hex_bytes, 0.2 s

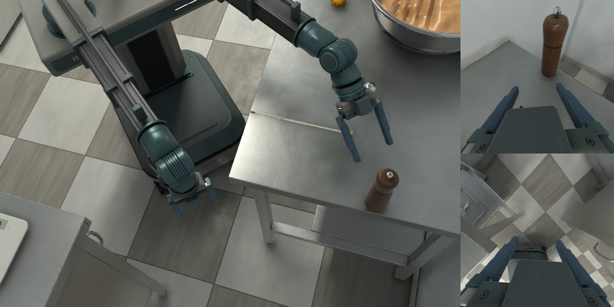R -221 1088 383, 0 100 0, -91 0 -41, 80. L 216 1010 480, 33 67 -66, -89 -2 -46, 80. Camera 1093, -11 90 43, 99 12 0

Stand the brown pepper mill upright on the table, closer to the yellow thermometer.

8008018008008008000009399348A87928C1896000
